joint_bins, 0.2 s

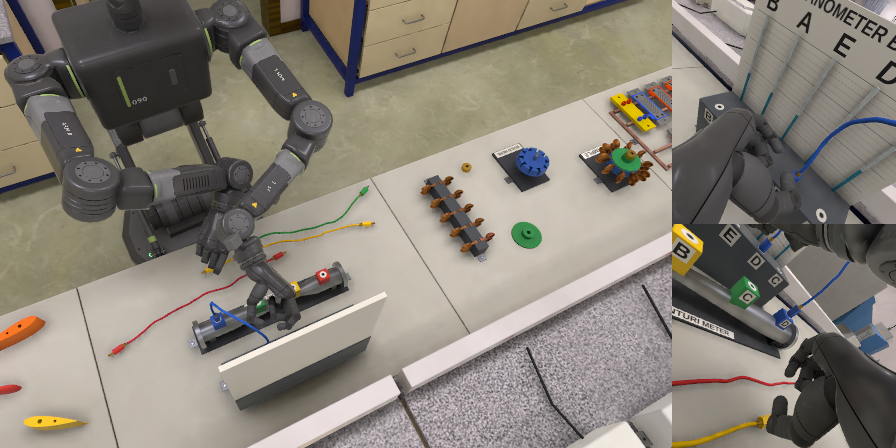R joints 102 0 -114 96 -126 111 -54, 502 -36 56, 16 -36 -92, 81 -49 33, 13, tips 17 27 107, 17 67 108, 6 43 74, -10 40 66, -22 39 59. L joints 87 12 -87 75 14 -67 154, 736 -10 152, 69 -53 -49, -60 -80 3, 13, tips 17 -27 106, 17 -67 108, 6 -44 74, -9 -40 66, -21 -39 60. Torso joints 185. Base. Camera 1047 -113 1120, -41 31 -86, 50 86 7

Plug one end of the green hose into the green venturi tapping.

125 116 131 120 140 132 86 34 128 128 128 128 128 128 128 128 128 128 128 128 128 128 128 127 128 128 127 127 129 129 35 128 128 128 128 128 128 128 128 128 128 128 128 128 128 128 129 128 128 128
